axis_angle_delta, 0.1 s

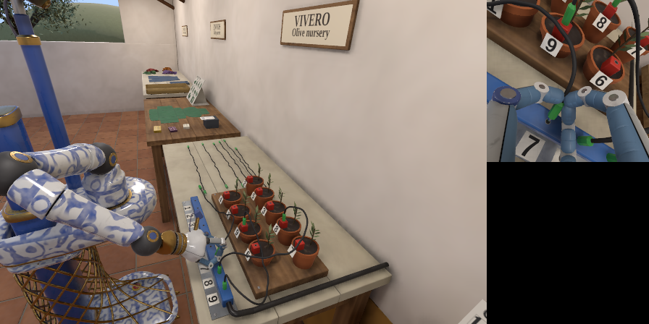R 368 -376 75, 86 5 -51, 5 -100 -2, 2, tips 0 -14 133, 2 2 133, -9 6 131. Base. Camera 143 -928 680, 41 79 -45, 89 -45 3

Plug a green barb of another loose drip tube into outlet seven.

position: 0.0 0.0 -1.0; rotation: 0.57 0.59 0.57 0.1; gripper: 0.0; thumb: 0.0 1.2 -0.8; index: -1.5 -1.0 -1.4; middle: 1.1 -0.7 -0.9
